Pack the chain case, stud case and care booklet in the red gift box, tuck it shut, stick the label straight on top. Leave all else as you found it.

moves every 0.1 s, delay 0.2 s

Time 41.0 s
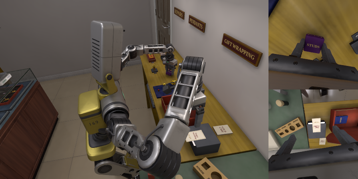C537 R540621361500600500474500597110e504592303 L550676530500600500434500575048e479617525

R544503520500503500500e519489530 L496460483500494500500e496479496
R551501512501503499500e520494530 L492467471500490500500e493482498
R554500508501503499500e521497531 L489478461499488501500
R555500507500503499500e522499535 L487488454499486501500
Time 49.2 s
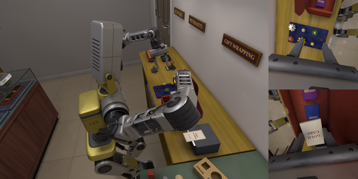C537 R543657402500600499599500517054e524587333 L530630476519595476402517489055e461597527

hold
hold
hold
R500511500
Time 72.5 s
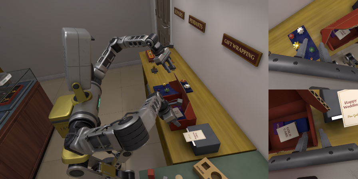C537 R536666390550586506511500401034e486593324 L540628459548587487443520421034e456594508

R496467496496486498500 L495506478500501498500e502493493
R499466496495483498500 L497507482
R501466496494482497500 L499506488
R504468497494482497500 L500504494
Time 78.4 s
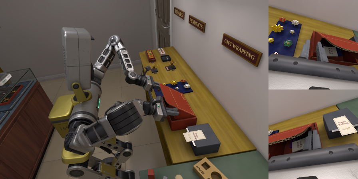C537 R537651393591542508507504400002e483585331 L528648447586550501504494400020e455591507

L527489513493513512540e495509507
L529490505493513512540
L528491493492513512540
L526494484492513512540
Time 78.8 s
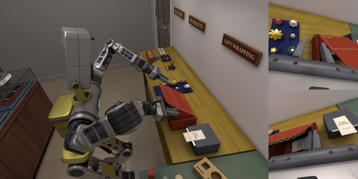C537 R536651393591542508507504400002e483584331 L537644455574564479487483402058e446600518

L524497477492513512518
L522499473492513512500
L518502470492513512500
L513506468492513511500
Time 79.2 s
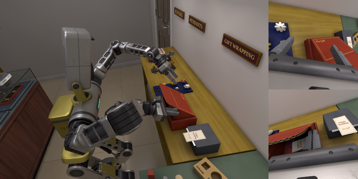C537 R536651393591542508507504400002e483585331 L548641449555572458473468409110e458601512

L508511467492513511500
L506513467492513512500
L505515468492512511500
L504517468493511510500
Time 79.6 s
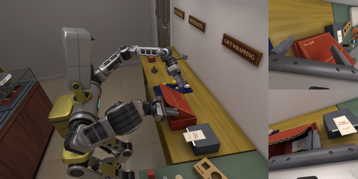C537 R536651393591542508507504400002e483584331 L554643435531574441463452420110e472608500

L504520471495508508500
L504522473497504505500
L502522478499502502500
R501501500500500500518 L500519482
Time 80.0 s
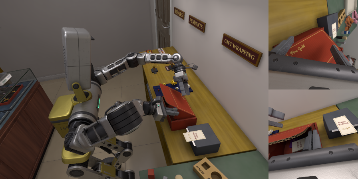C537 R536651393591542508507504400002e483584331 L555651422509571430459439432110e483616486

L499513489
L498507494
hold
L499501500
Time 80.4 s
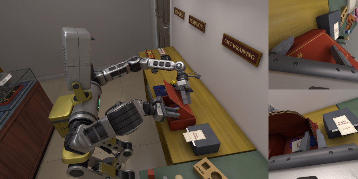C537 R537651393590542508507504400020e483585331 L555659414506571430459437434110e485620481

hold
hold
R494497499
R487494499500500501500
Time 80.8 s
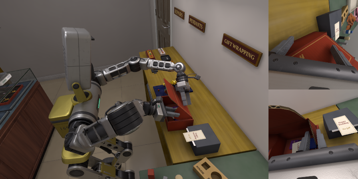C537 R537651393590542508507504400020e483585331 L555659413507571430459437433110e485621482

R479488503500500503500
R472483508499499504500e485482503
R469478516498499507500
R471475524497499511480
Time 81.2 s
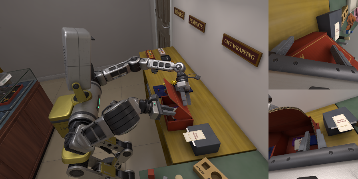C537 R530647393589544508507504400020e481582330 L555660413507571430459438433110e485621482

R479473531497499513500
R486473535497499513500
R495476536497499512500
R502481532498498510500
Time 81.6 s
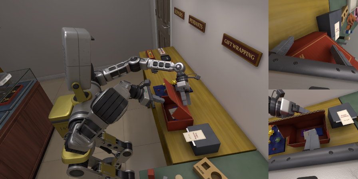C537 R519636405581558508508502400000e474574334 L555659413507571430459438433110e485621482

R505488522499499507500
R505494512499500504500e501500510
R503498506500499502500e499499505
Re499499500
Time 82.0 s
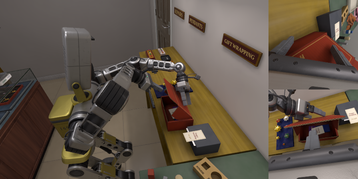C537 R520629417572569507509500400000e474573343 L555660413507571430459438433110e485621482

R500500499500500500500
R500500499
hold
R501496500500501502500
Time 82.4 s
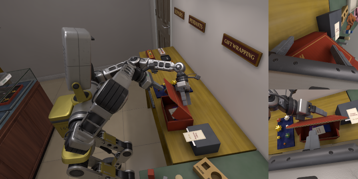C537 R521629417571570507510500400000e474573344 L555659413507571430459438433110e485621482

R503492501500502505500
R505488501499503509500
R507487501499504511500
R509491501499503510500
